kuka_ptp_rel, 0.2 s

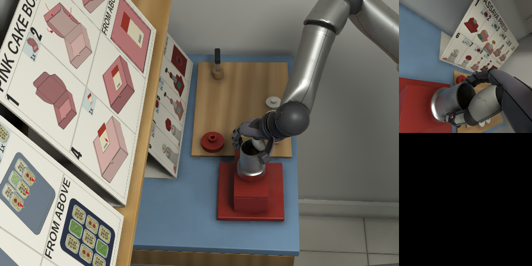R joints 134 24 49 111 89 79 -57, 488 -90 164, 0 0 -100, 68 -74 0, 56, tips 13 5 105, 20 73 105, 5 74 106, -9 33 55. Torso joints 772. Base. Camera 615 860 1352, -1 -65 -76, -100 7 -4

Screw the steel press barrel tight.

PTP_REL {A1 1.54, A2 8.42, A3 -1.35, A4 5.35, A5 -7.68, A6 -11.38, A7 -18.58}
GRIP(55.4)
